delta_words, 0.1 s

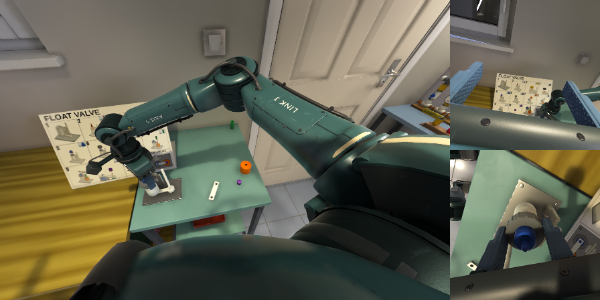R -256 438 290, 1 100 0, -78 1 62, 46. L -435 -28 -38, -13 7 99, 99 1 13, 110. Base. Head -30 45. Camera 536, 0 71 70, 100 0 0

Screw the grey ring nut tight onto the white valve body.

R right 1 cw 20 close 10 L right 0 B500500500 E501500
